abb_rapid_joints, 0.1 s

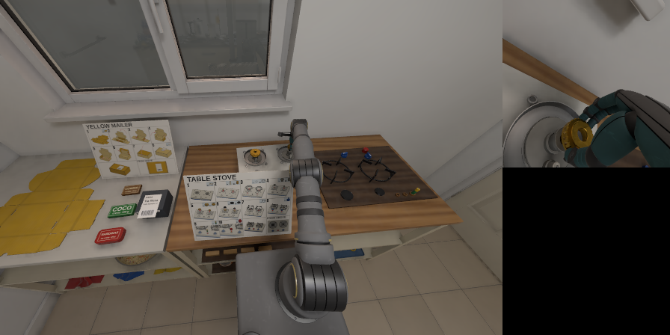R joints 7 68 -15 38 8 42 10, 701 -144 130, -6 2 -100, 92 -40 -6, 36, tips 12 14 104, 20 63 105, 5 63 105. Torso joints 585. Base. Head -6 49. Camera 19 151 755, 66 -7 -75, -10 -100 0
MoveAbsJ [6.8,68.1,-15.1,38.3,8.4,41.8,10.4], vmax, fine, tool0;
g_MoveTo 36.4;
Set_thumb [12.2,14.1,104.2];
Set_index [19.7,62.9,105.5];
Set_middle [4.7,63.3,105.1];
Set_torso [584.9];
Set_base [0.0,0.0,0.0];
Set_head [-5.7,48.8];

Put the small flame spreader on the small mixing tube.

MoveAbsJ [6.9,71.1,-15.0,34.9,8.4,42.8,11.1], vmax, fine, tool0;
g_MoveTo 21.7;
Set_thumb [13.8,38.7,97.5];
Set_index [18.3,50.8,103.1];
Set_middle [4.6,51.4,102.1];
